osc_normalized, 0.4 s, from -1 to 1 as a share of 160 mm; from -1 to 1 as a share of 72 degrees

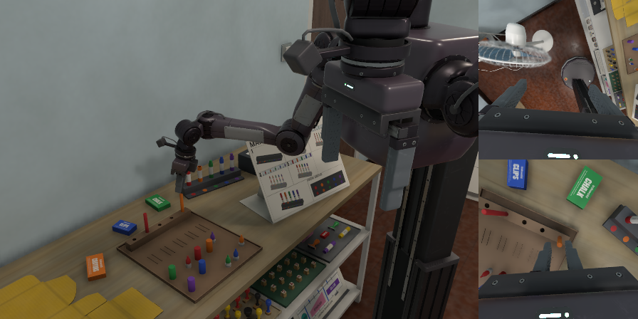R 448 -530 936, 18 -11 -98, -52 -86 0, 24. L 396 344 1416, 0 0 -100, 0 -100 0, 110. Base. Camera 670 701 1647, -30 -84 -44, -94 34 -1

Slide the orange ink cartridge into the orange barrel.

[-0.011, -0.001, -0.111, 0.000, 0.001, 0.007, 0.57, 0.003, 0.002, -0.001, 0.000, 0.000, 0.000, -1.00, 0.000, 0.000, 0.000]
